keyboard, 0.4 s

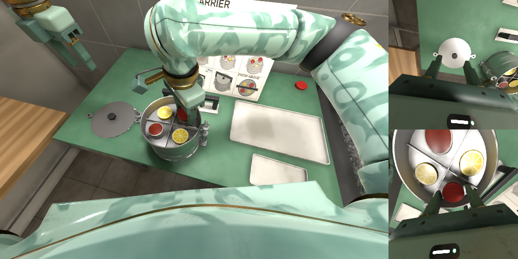R -26 313 219, 0 100 0, -55 0 83, 57. L -321 239 337, 0 100 0, 96 0 -29, 52. Base. Camera 435, 0 89 46, 100 0 0

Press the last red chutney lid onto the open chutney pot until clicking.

R> d1 r20 w1
